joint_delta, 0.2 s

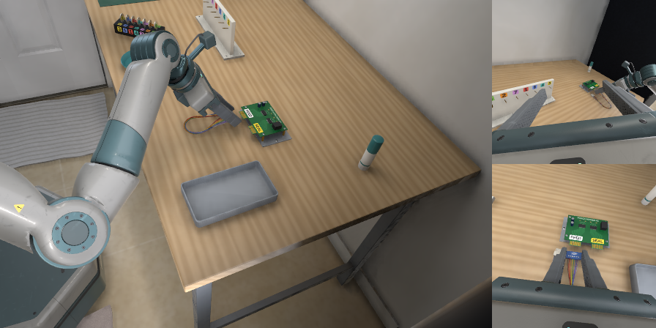R joints 46 26 -49 107 -156 88 47, 722 -140 34, 63 5 -78, 9 -100 0, 33. L joints 44 66 -52 126 48 -22 -131, 632 198 206, 70 -67 -25, -56 -73 38, 128. Torso joints 682. Camera 489 -735 621, 28 58 -77, 94 -33 9

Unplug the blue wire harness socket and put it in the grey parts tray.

R510502505507510513498467
